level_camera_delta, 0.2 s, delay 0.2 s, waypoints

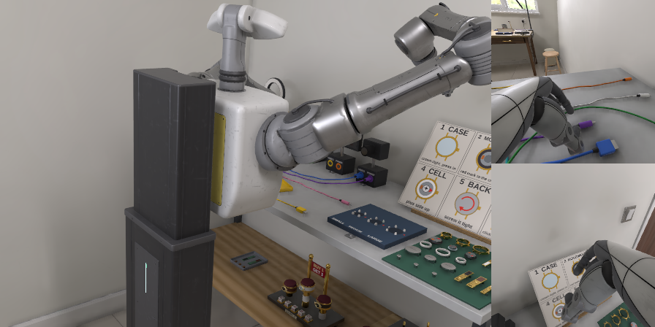R 552 259 1496, 6 81 58, 99 0 -10, 22, tips 15 24 122, 17 77 124, 7 47 80, -11 44 71. L -14 621 2088, -37 81 45, 78 0 63, 13, tips 16 -30 122, 18 -71 123, 7 -47 80, -11 -43 71. Base. Camera 655, 2 32 95, 100 -6 0

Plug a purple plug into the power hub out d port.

R500500500500500500501t500499500m499500499r500500500 L490511511500498500495t500495499i501504499m500499500r500500499 B500500500
